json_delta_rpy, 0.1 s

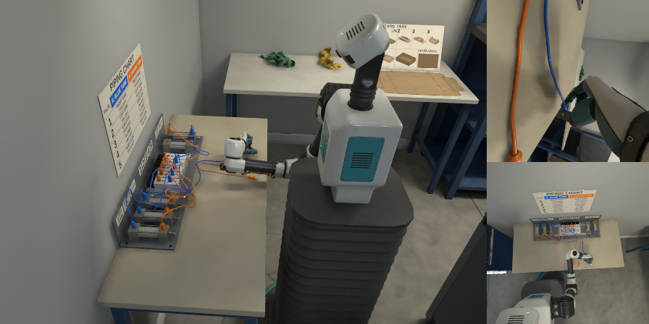R 280 -427 894, -69 -40 -60, 50 -87 0, 3, tips 15 33 124, 17 57 126, 7 45 63, -10 42 56, -22 41 51. Base. Camera 283 906 1864, 2 -79 -61, -100 -4 2

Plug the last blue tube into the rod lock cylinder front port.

{"arm": {"position": {"x": 4.0, "y": -10.0, "z": 13.5}, "rotation": {"roll": 0.1, "pitch": 0.5, "yaw": 2.9}, "grip": 0.00}}
